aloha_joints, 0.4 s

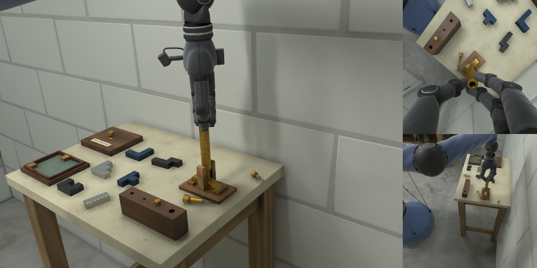R joints 101 21 -104 85 -81 11 120, 857 -58 186, 1 0 -100, 83 55 1, 3, tips 0 -15 175, 15 19 178, -15 2 175. Torso joints 680. Camera 187 -532 509, 74 54 -40, 56 -83 -7
[1.770, 0.366, -1.812, 1.479, -1.413, 0.187, 2.090, 0.02, 0.000, -0.015, 0.175, 0.015, 0.019, 0.178, -0.015, 0.002, 0.175, 0.680]

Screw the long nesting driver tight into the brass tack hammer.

[1.756, 0.364, -1.790, 1.468, -1.436, 0.181, 2.480, 0.00, 0.000, -0.002, 0.169, 0.015, 0.002, 0.171, -0.015, 0.004, 0.176, 0.680]
